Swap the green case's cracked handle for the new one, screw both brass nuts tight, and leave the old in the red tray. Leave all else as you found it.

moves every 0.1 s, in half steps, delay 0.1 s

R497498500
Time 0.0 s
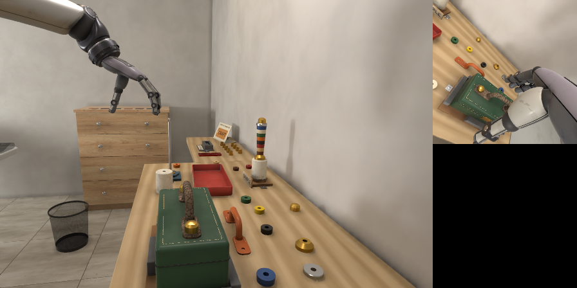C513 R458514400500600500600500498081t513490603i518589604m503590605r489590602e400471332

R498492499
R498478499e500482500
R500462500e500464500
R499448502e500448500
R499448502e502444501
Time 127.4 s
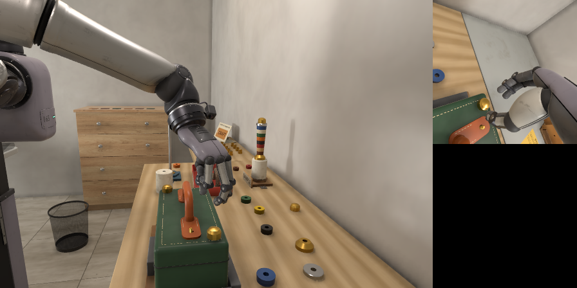C513 R503545353499600501578502437031t512517604i519561605m505561605r491534555e420477335

R508538489500404497500
R505538493
R501528498500480497500
hold
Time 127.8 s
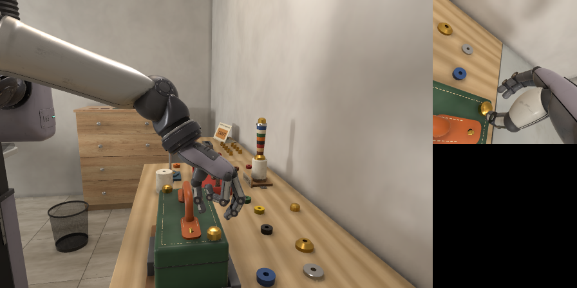C513 R504551351500600500597500474031t512517604i519561605m505561605r491534555e415484329

hold
R500500500500500500500
hold
hold
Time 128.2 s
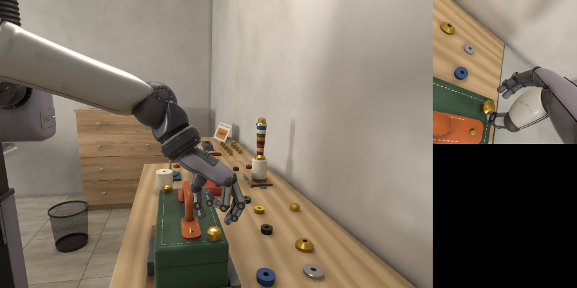C513 R504552351500600500597500475031t512517604i519561605m505561605r491534555e415484329

R499498502
R497504500t500502500
R495514497t501507500i500497500m500498500r500500499
R495524497t500502500i500499500m500499500r500500501
R495532497t500506499i500497499m500497499r500500499
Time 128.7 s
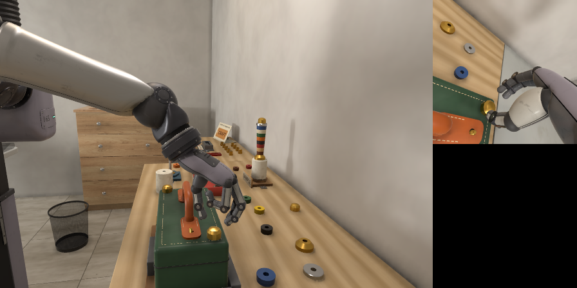C513 R504553351500600500597500475027t513521604i519560605m505560605r491534555e415485329

R497530498t500497500i501500500m500500501r500500501
R497524500
R499516502t500496501m500501501
hold
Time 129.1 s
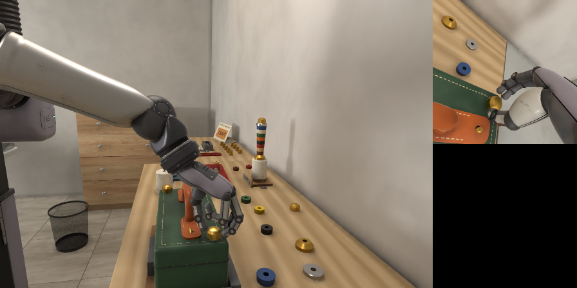C513 R503558350500600500597500475027t513520604i520559605m505560605r491534556e416485329

hold
hold
Rt500504500i500496500m500495500
Rt500505500
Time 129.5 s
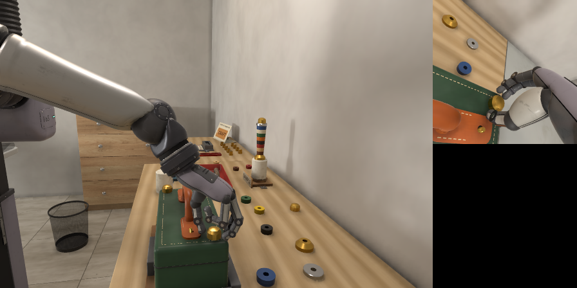C513 R503558350500600500597500475027t512519604i520559605m505559606r491534556e416485329

Ri500496500m500494500
Rt500505500i500496500m500494500
Rt500499500i500496500m500499500
Ri500495500
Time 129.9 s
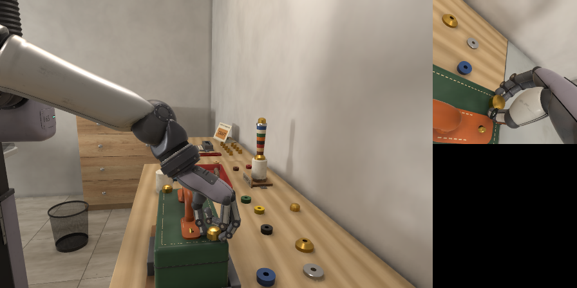C513 R503559350500600500597500475020t512522605i520554605m505554606r491534556e416485329

Rt500502500i499500500m500498499
Rt501511498i499498499m500494498r500500499
Rt502518495i499495498m500491497r500500497
Rt501515496m500493497
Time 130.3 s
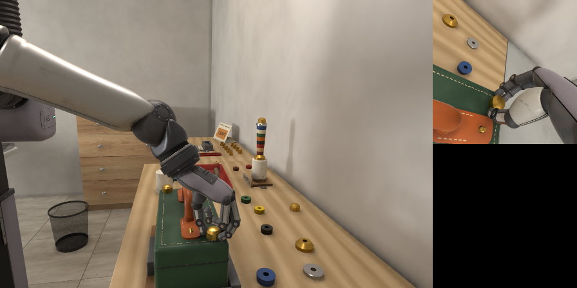C513 R503559350500600500597500475017t513523605i520553605m506554606r491534555e416485329

R499498502t501515495i499493498m499491497
R499490502t501515495r500500498
R496480502m499491496r500500498
R484474506t501516495m500491496r500500498
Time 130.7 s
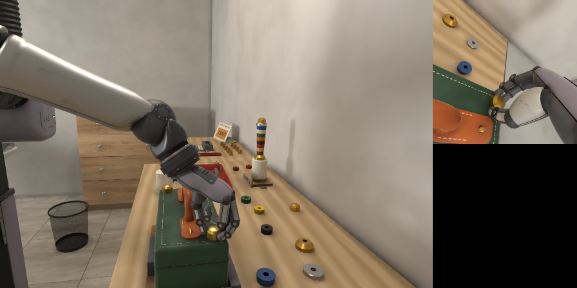C513 R503558350500600500597500475016t513524604i520553605m505553606r491534552e416485329

R470474508r500500498
R458482512i498492497r500500498
R453490511t501517495m500491496r500501498
R458496512r500501498e455552473
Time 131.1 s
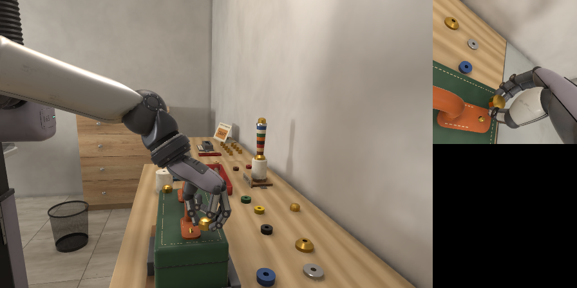C513 R498555351500600500597500475016t513524604i520553605m505553605r491534549e409489325

R466498510m500490496e463552479
Rt501518494r500501498e478540487
R489498505t501519494
Rr500501499
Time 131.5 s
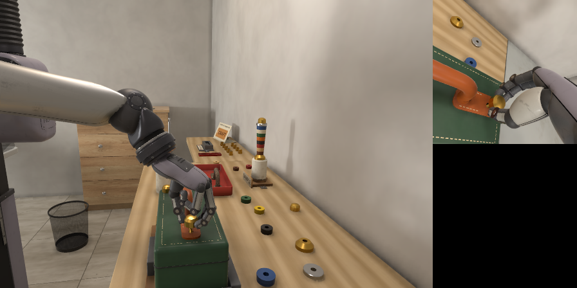C513 R493555352500600500597500475016t512524604i520552605m505553605r491536547e405496323

Ri499492497
Rt502520493i499491497m500489495
hold
Rt502521493m499489495
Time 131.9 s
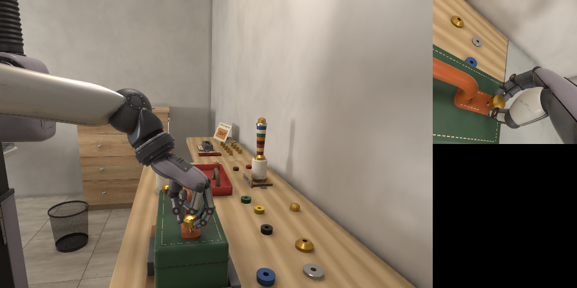C513 R493555352500600500597500475016t512524604i520552605m506553606r491536547e405496323

hold
R500500503
hold
hold
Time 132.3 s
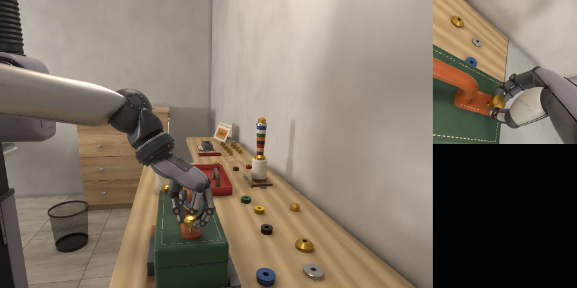C513 R493555352500600500597500475016t512524604i520552605m504553605r491536547e405496323

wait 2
R499500502
R498504503
R498506503
R498508503
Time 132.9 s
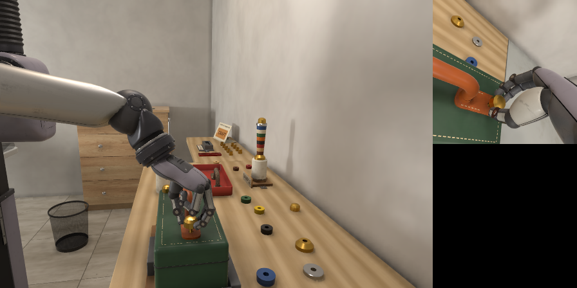C513 R493556352500600500597500475016t512524604i520552605m504553605r491536547e405496323

R499506502
R500504503
hold
hold
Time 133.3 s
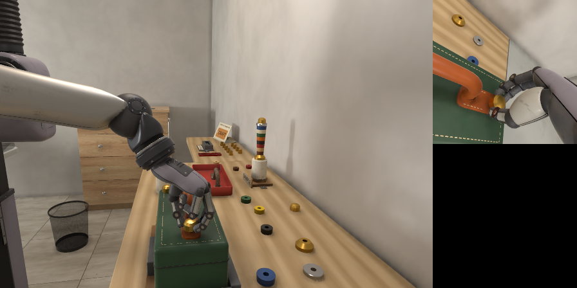C513 R493557353500600500597500475016t512524604i520552605m504553605r491536547e406495323

hold
R499498502500546500500
R499498502500592500500e567430540
R499498502499628502500
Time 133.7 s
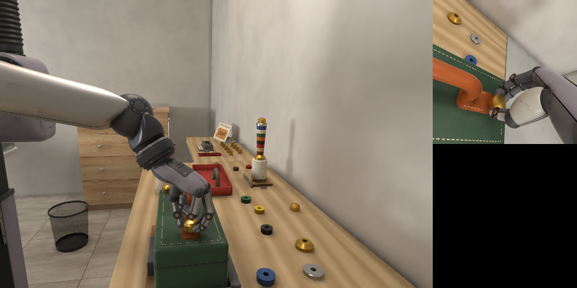C513 R493557352499600501590501457016t512524604i521553605m504553605r491536547e410490325

R500498503498642499500
R499498502498648499500
R499498502498648499500
R499498502498648499500
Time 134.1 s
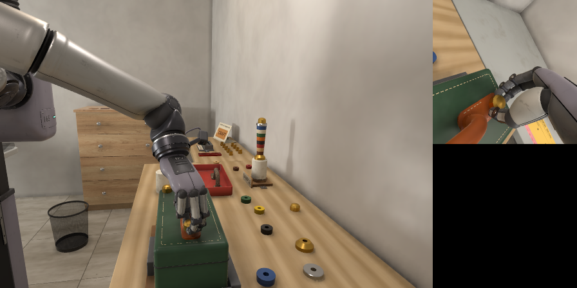C513 R493557352499600501531501405016t512524604i520552605m504552605r491536547e427480339

R499498502498648499500
R498498503500648500500t504521492
R498498503500648500500
R498498503500648500500
